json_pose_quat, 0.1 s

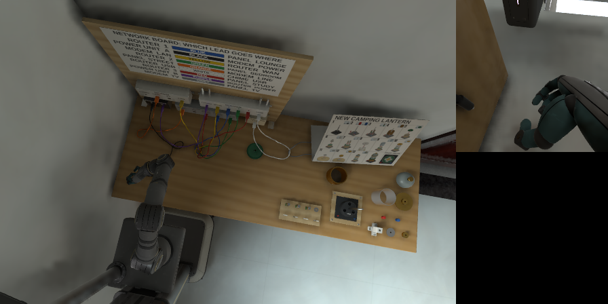R 382 196 90, 18 76 -62, -91 37 19, 17, tips 14 19 90, 14 60 91, 5 37 62. Base. Camera 323 -265 1356, 19 2 -98, 18 -98 1
{"arm": {"position": [0.382, 0.196, 0.090], "rotation": [0.304, -0.470, 0.769, 0.309], "gripper": 0.017, "thumb": [0.014, 0.019, 0.090], "index": [0.014, 0.060, 0.091], "middle": [0.005, 0.037, 0.062]}, "base": [0.000, 0.000, 0.000]}

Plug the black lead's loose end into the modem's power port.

{"arm": {"position": [0.379, 0.182, 0.083], "rotation": [0.289, -0.562, 0.720, 0.289]}}
